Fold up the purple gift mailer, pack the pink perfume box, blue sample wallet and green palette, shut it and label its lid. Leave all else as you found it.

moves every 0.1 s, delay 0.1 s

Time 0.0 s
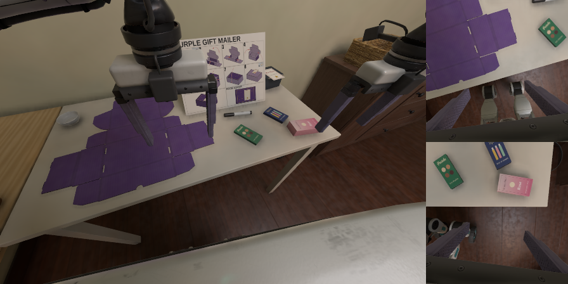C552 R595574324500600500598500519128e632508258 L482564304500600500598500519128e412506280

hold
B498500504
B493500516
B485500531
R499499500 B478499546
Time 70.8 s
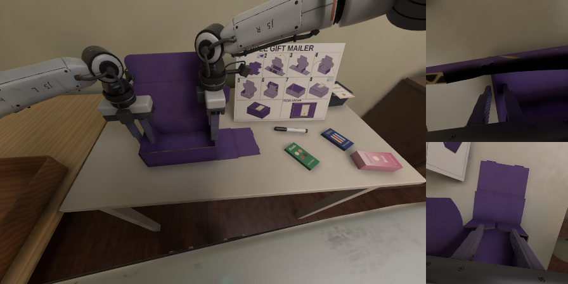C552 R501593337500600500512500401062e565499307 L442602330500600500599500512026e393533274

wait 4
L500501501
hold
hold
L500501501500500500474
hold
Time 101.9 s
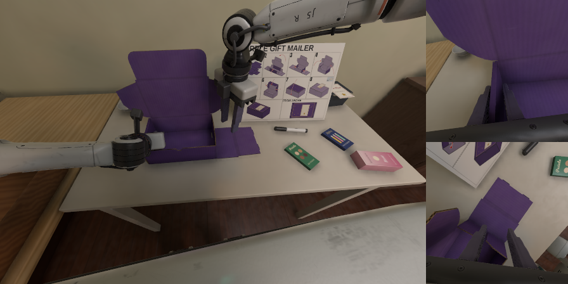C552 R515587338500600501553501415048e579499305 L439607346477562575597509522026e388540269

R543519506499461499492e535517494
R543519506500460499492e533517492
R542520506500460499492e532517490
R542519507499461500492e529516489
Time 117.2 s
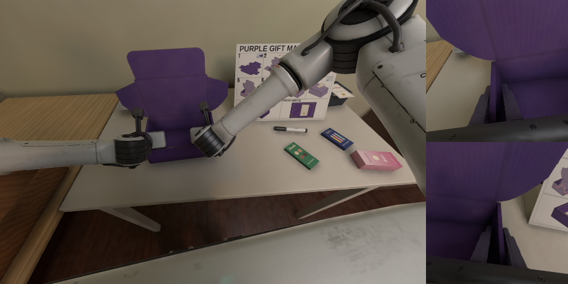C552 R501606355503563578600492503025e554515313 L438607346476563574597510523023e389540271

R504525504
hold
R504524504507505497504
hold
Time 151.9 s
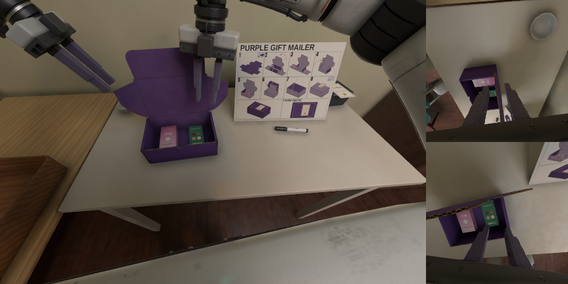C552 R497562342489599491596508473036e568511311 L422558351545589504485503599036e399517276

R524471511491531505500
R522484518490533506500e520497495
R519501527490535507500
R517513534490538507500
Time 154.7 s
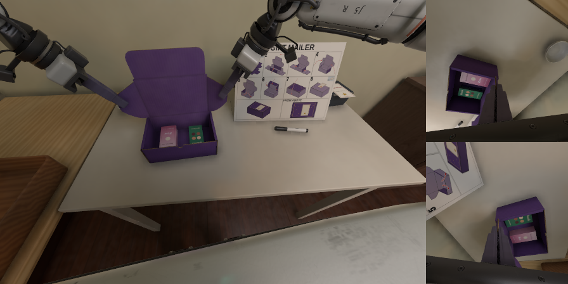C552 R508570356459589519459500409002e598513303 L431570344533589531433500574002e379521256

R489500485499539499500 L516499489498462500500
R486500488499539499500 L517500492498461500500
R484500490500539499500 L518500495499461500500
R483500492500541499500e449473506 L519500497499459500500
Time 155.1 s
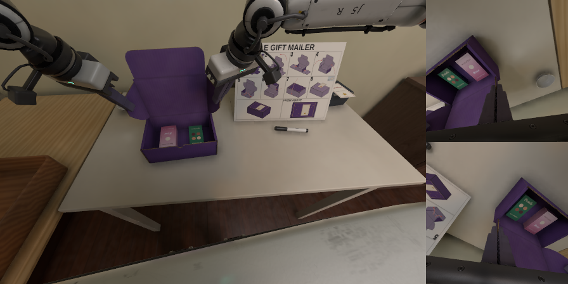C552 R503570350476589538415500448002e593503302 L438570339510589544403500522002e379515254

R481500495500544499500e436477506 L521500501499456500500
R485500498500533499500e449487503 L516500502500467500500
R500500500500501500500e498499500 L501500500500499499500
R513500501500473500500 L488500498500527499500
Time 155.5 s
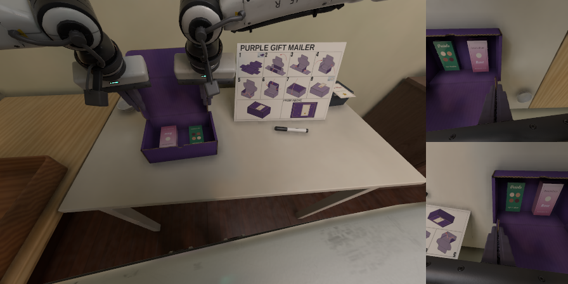C552 R497570348499589545400500496002e569494304 L445570339487589543404499472002e393507267

R517501504500462500500 L482500499500538499500
R517501507500460500500 L481500501500540499500
R515501510500459500500 L482501505500540500500
R513501512500460500500 L483501507500540500500
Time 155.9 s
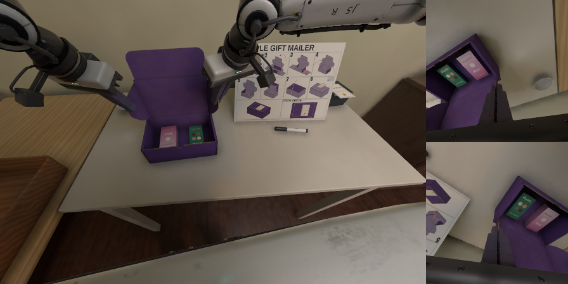C552 R504570350473589536419499442002e590502302 L437570340514589543405501530002e380515255

R509501510500470500500 L488501506500530500528e496508496
R504501505501486500500 L495501503501514500500
hold
hold
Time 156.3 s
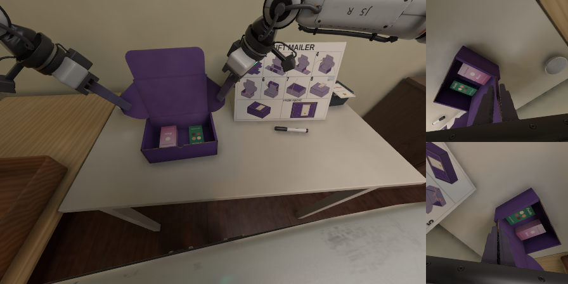C552 R507570354462589525444499417002e599510301 L433570341529589535421501562025e377519253

hold
hold
L496489498500501501500
L492470492501503501500
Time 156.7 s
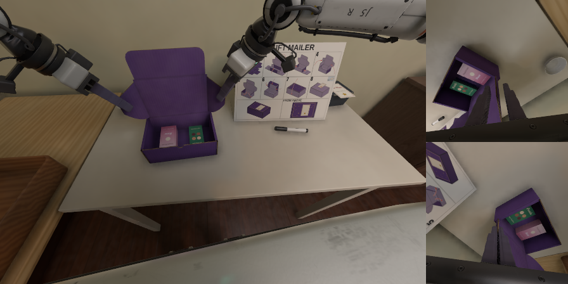C552 R507570354462589525444499417002e599510301 L433570341528589535421501561030e377519253

L495463500504510504470
L505472520508521508500
L515482538511530512500
L519487546513534514500
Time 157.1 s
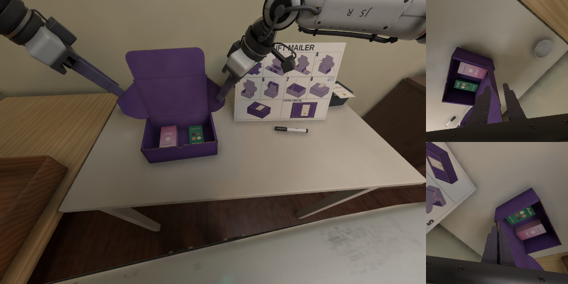C552 R507570354462589525444500417002e599510301 L433556346529589537438488577018e379515254

L521487547515536514500
L523488544516537514500
L526488538516536514500
L531488529516536514500
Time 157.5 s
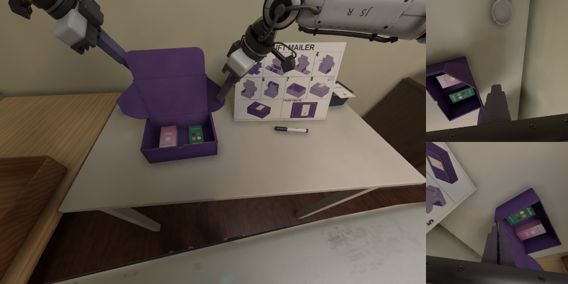C552 R507570354462589525444499417002e599510301 L442550365531587539491462592000e393514270

L538488518516536514500
L544487507515536514500e524491512
L548487498515537514500
L550487493515537514500
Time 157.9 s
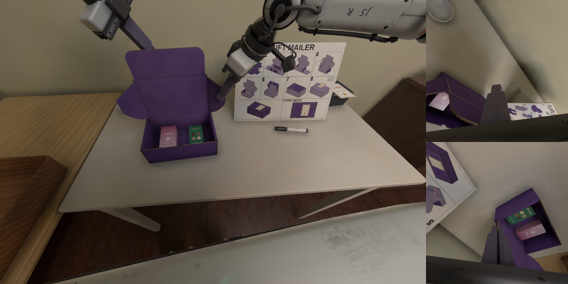C552 R507570354462589525444499417002e599510301 L460545371535585540548447570000e406511279

L551488492515536514500
L552488491515536514500
L540491493511528511500
L518496497505513505500
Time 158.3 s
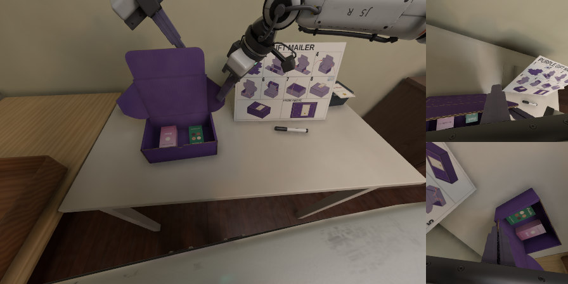C552 R507570354462589525444500417002e599510301 L482540368538584538585452521000e416509283

hold
hold
L500501500500500499500
L500500500
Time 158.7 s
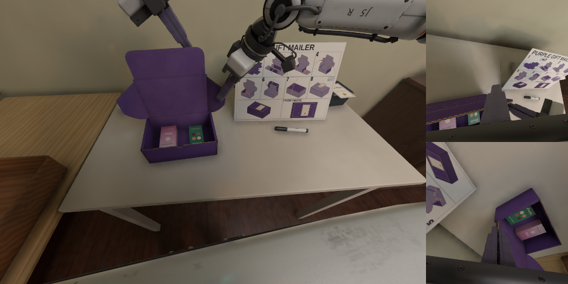C552 R507570354462589525444499417002e599510301 L485539367539584538587453515000e419508284

L500500494
L502500482499500500500
L504502474498501500500
L505505471496502500500
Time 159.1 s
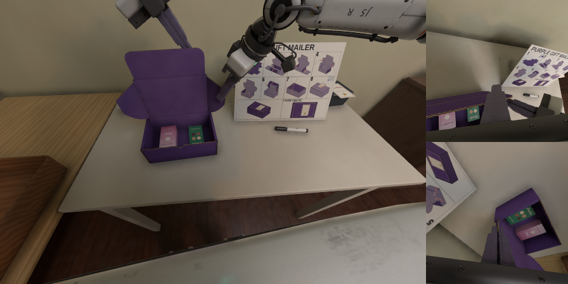C552 R507570354462589525444500417002e599510301 L485539362539584537587453515000e416508282

L505510472495503499500
L505516473495503499500
L505524475494503499500
L504530480493503499500
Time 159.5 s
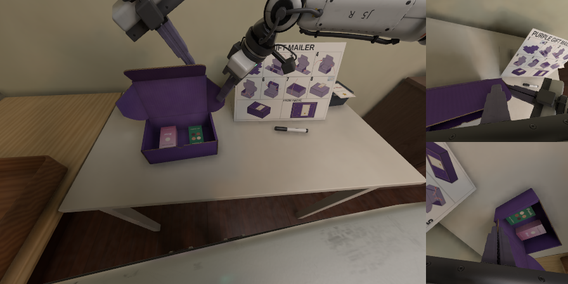C552 R507570353462589526445500417002e600510301 L487544351541585532587453514000e409510280

L503532483494503499500
L503532484495503500500
L501532491
L500531502497501500500
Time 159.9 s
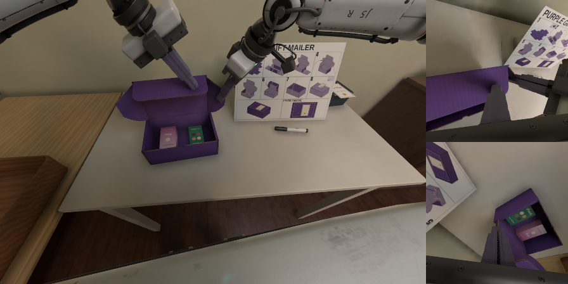C552 R507570353462589526444500417002e599510301 L488556345543587525587453514000e405516280

L498530511497501500500e504512505
L497526518
L497519518498500501500
L497513515498500501500
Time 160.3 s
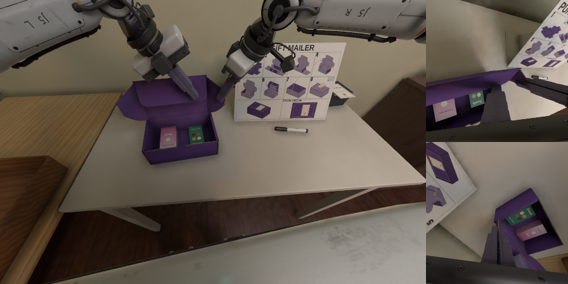C552 R507570354463589525444500417002e599510301 L487566350544587523587452514000e406521281

L499503504
L501493487501500500500
R500499500500499501500 L503480479502499500500
L503471481
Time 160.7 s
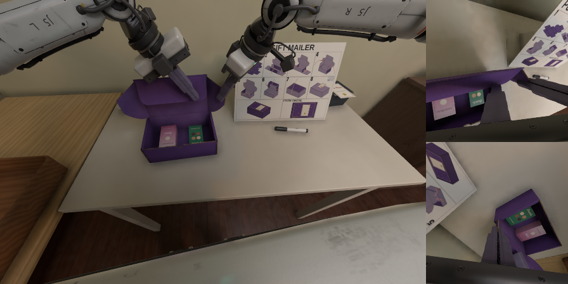C552 R507570354463590525444500417002e598510301 L488566348544587522587453514000e407521282

R500499499500500501528 L498464493502498501500
L489458509503496500500
R503490498500499501500 L477458515498490498540
R511472495500498501500 L465463511491483496540
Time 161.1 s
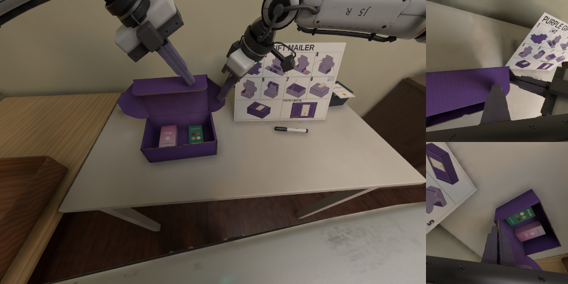C552 R508570353463590525444500417003e598510301 L485549347542587527586452518000e405514279

R514463501500493501532 L458469506485477494540
R510466515501483502500 L454473504482474493540
R506480527501474503500 L453480504481473492528
R504495531500469504500 L455488504482473492500
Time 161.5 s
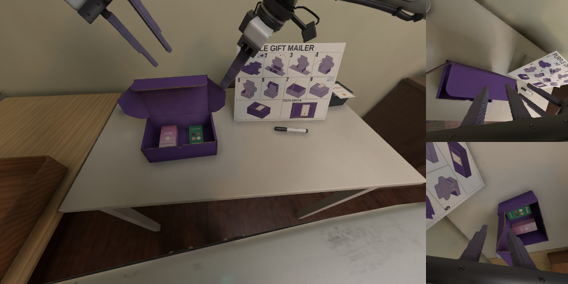C552 R512555357457588519460500408046e601509300 L466536350542588521568454557047e404508276

R502512527501466504500 L457499503483475493500
R501531519502464504500 L459511503483477494500e494502495
R501532512502472503500 L462524503484478494500
R501517506501487502500 L464533503485478494500
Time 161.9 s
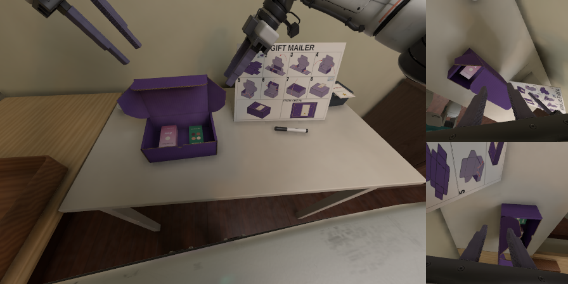C552 R513563367448585494510499400046e590518308 L447537351545588514536467588046e402507274

L464540502486479494500
L464541502486480495500
L465542503486479495500
L465542503486479494500
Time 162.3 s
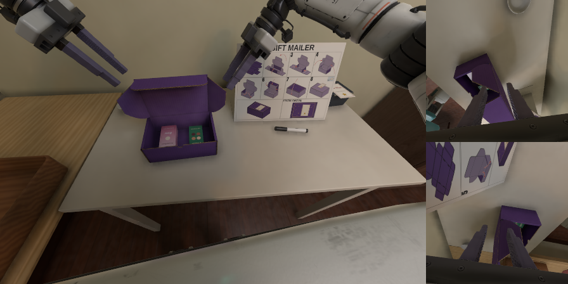C552 R514565368448585491516500401046e586521310 L431554352549586510503487599046e396515273

L473532502489484495500
L488515501
L498503500499499501500
hold
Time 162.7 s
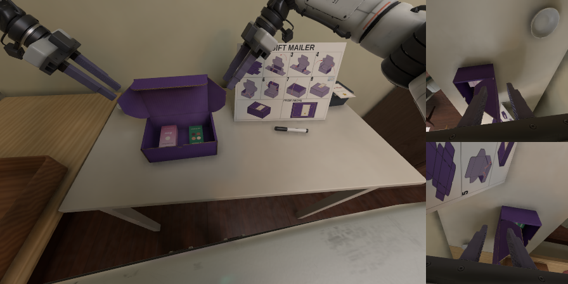C552 R514565368448585492516500401046e586520310 L422565353553584509484500599046e395522274

L500499500
hold
R498500499 L503499500
R489501494500501500500 L514500500
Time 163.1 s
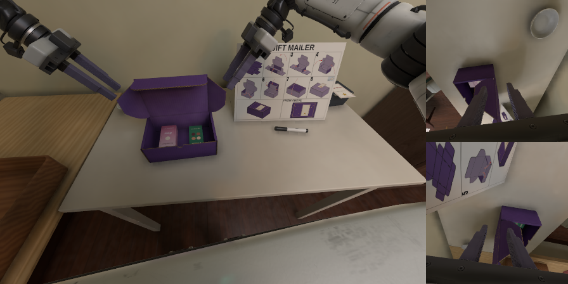C552 R514565368448585492516500401046e586520310 L422565353552585508484500599046e395522274

R480501489501502500500 L524500500500501500500
R482500487502503500500 L522500496502499500500
R488500487503505501500 L516500492504496500500
R490500487503510501500 L512501491504490500500
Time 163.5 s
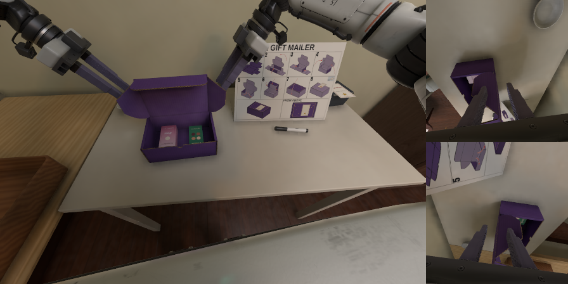C552 R507566363448585495512502401046e588520309 L431565352551585511483498598046e393522272

R491501488503515501500 L512501492503484499500
R491502490501519502500 L512502493501480498500
R491503493500518502500 L511502495500483498500
R491503498499498500500 L510502500499503500500
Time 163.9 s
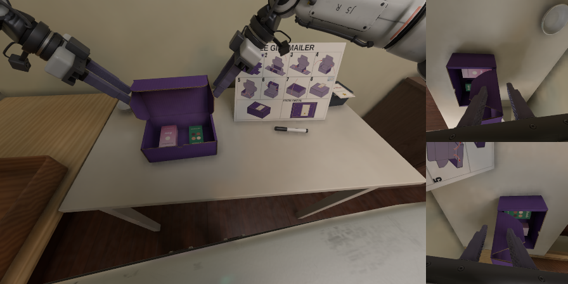C552 R503566359447584509492506401045e596519305 L435566349548584525462495592046e382523261

R491502501498475498500 L509503504498525501500e525498530
R490502502498465498500 L510502505498535501500
R491502498499465499500 L509501501499535501500
R494500487503478500500e487501504 L509501489503522501500
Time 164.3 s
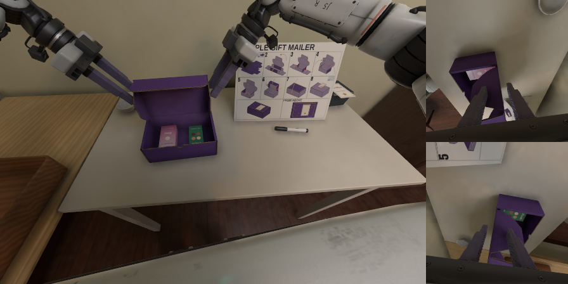C552 R499567359449585492522504403046e587520309 L439566350552585507493496600046e390522270

R498502479508492501500e521496492 L508502480508508501500
R501504478513499502500 L505504478513501502500
R502509481516500503500 L504509482516500502500
R502513484518499503500 L504513484518501502500
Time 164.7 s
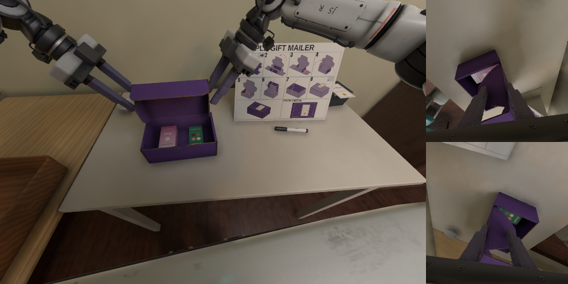C552 R499568352449586495534515407046e591520308 L441568344550586510505485599047e386524266

R502514484518499502500 L504514484518501502500
R501515484516499502500 L504515484516501502500
R502516486514499502500 L503516485514501502500
R504517488513500502500 L500517487513501502500
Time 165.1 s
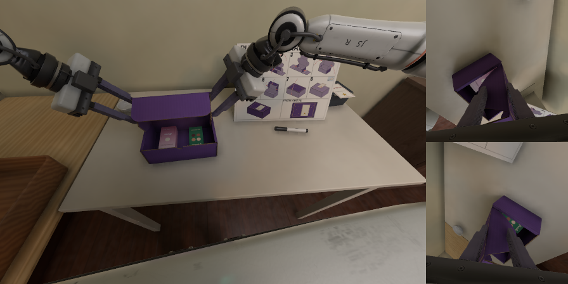C552 R500574345445581521533544416046e604521301 L443574336547581536507456590047e374528250

R505515490511500502500 L498515490511500502500
R503509494 L499509494506500501500
hold
R500502500500500499500
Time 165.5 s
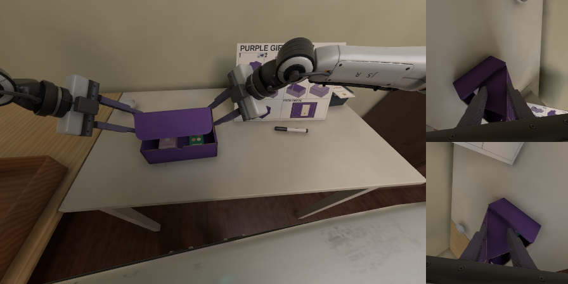C552 R501579342443576531532555423046e611524297 L442579333545576547508445583047e370532239

R500501500 L500501500
hold
L500498498499500500513
L497487489
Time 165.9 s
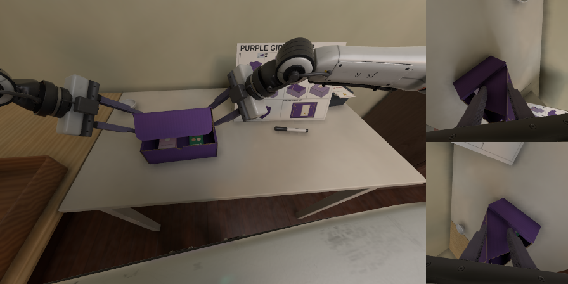C552 R501579341443576531532555423046e611524297 L442579332546576546508445583047e370532239

L496475481497499499500
L500473481490495496500
L507479486483491494500e504486510
L514484491479489492500e508485520
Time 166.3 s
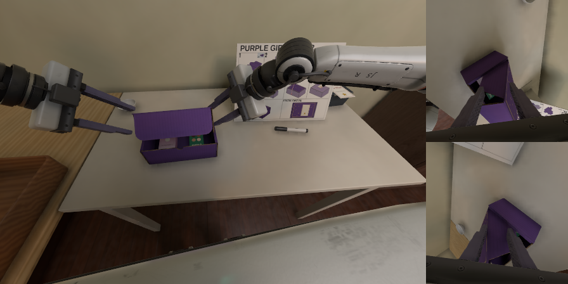C552 R501579342444576531532555423046e611524297 L442569325546579540501454589060e369529236

L520488494480490492500
L530493498487493495500
L535498503494497498500
L522507508
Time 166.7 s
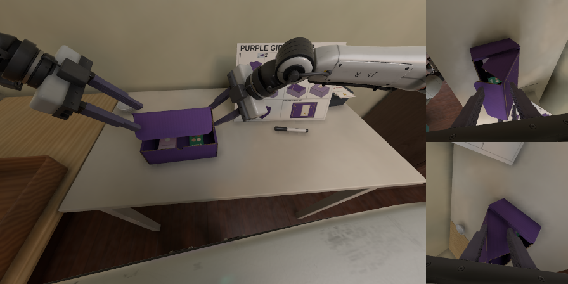C552 R501579341444577531532555423046e611524297 L453565323550583527486477596060e373524246

L506516512
L499521511502500500500
R501499499 L498524507505500501500
R506492496 L499524500513500502500
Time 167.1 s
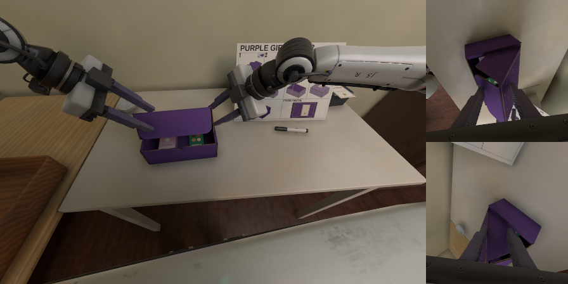C552 R501579341444577531532555423046e611524297 L456572328549583527486477596060e376525252

R511483494 L500523493518500502500
R516477491 L501519489508500501500
R520474490 L501515490494500499500
R519475491 L501512492480500498500e508495517
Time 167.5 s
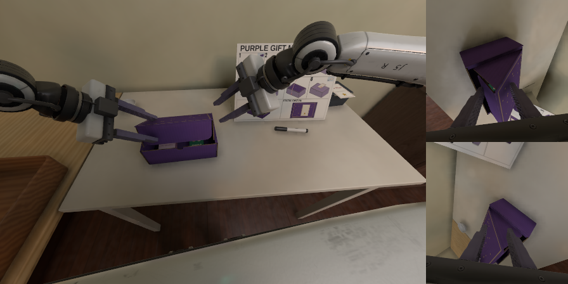C552 R507571338444577531532555423046e615523293 L456580325548578540487462591061e372530244

R515479492 L500510493471500497500
R508488496 L500509496469500496500
L501510496472500496500
R500500500 L501510497481500497500
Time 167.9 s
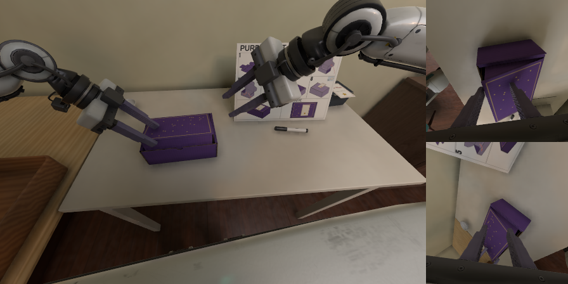C552 R513564335444577531532555423046e620521287 L456584323553585507486501599060e377529254

R500500500 L501512498491500499500
L501511498497500500500
L501510499
L501509499
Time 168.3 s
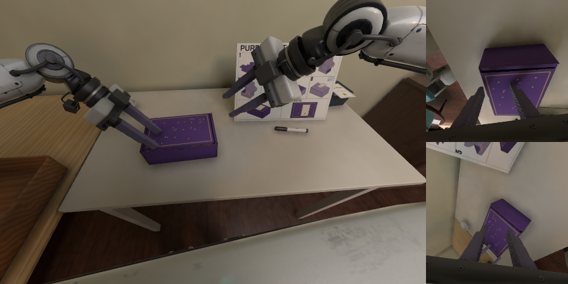C552 R513564335444577531532555423046e620521287 L457588322554584497485513598060e381531260

L501508499
hold
L501505499
L501495499
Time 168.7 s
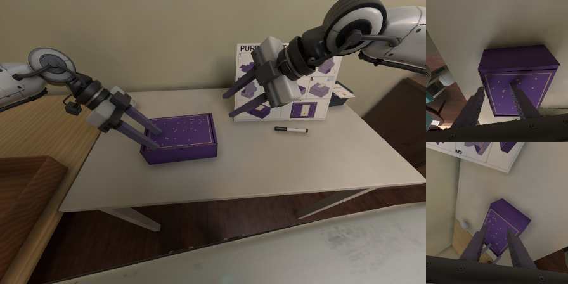C552 R513564335444577531532555423046e620521287 L456589323554584498485512598059e381532260

L501483499
L501468500
L500463499
L500476499
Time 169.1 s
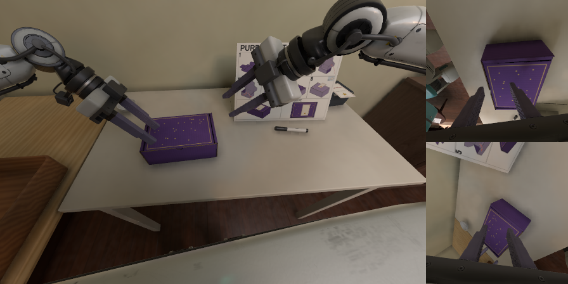C552 R513564335444577531532555423046e620521287 L457579322554584497486513598060e381529260

hold
hold
hold
L500500500
Re500504501
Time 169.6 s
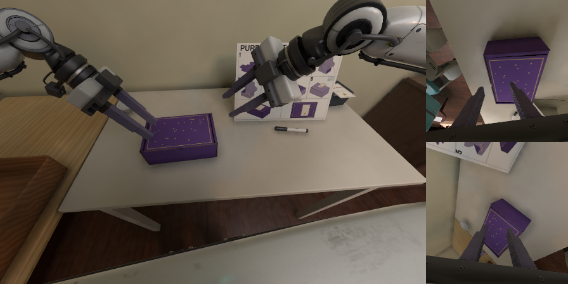C552 R513564335444577531532555423046e620521287 L457576322554584496486513598060e381527261

Re500513503
Re499521505
Re498520505
Re497519505
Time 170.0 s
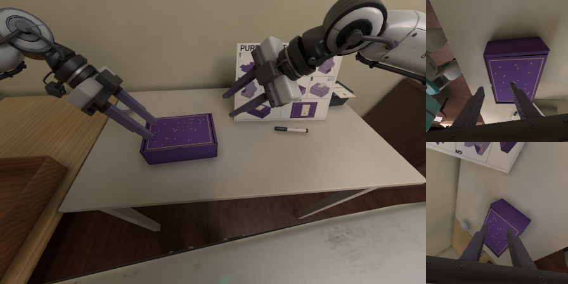C552 R513564335444577531532555423046e620526288 L457576322554584496486514598060e381527260

Re496521505 Le500496499
Re495522505 Le500495499
Re494522505
R499500500e494524505
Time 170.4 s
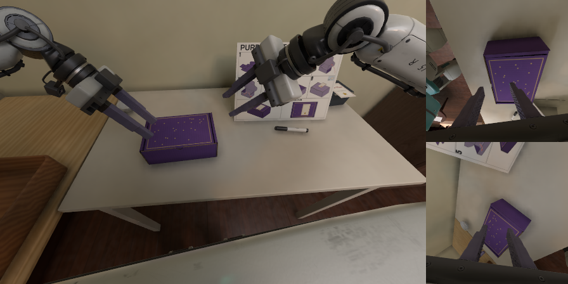C552 R513564335444577531532555423046e618535290 L457575322554584496486514598060e381525260

Re492524505
Re491524505
Re489525505
Re485527506
